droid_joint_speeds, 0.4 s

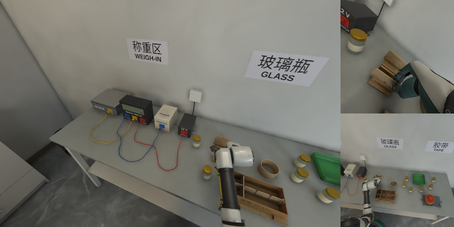R joints 12 0 97 -13 -68 16, 521 -264 55, 7 -4 -100, 96 -28 8, 0, tips 15 40 124, 24 53 126, 7 53 125, -9 40 59, -20 38 54. Torso joints 374. Base. Camera 87 3 705, 76 6 -65, 7 -100 0

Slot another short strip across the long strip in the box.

[0.05, 0.00, 0.13, 0.01, -0.17, -0.04, 1.00, 0.000, 0.000, 0.000, 0.000, 0.000, 0.000, 0.000, 0.000, 0.000, 0.000, 0.000, 0.000, 0.000, 0.000, 0.000, 0.000, 0.000, 0.000, 0.000]
